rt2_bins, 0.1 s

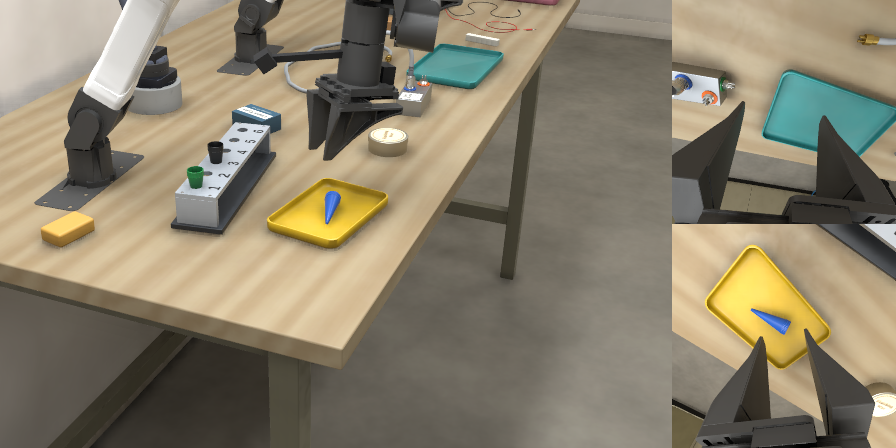R 408 -277 95, -7 -11 -99, -72 69 -3, 40. L 398 293 108, 3 -1 -100, -2 100 -1, 75. Camera 770 -1334 582, -27 84 -48, 95 31 2

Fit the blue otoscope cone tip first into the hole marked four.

0 129 129 123 125 132 154 119 128 128 128 128 128 128 0
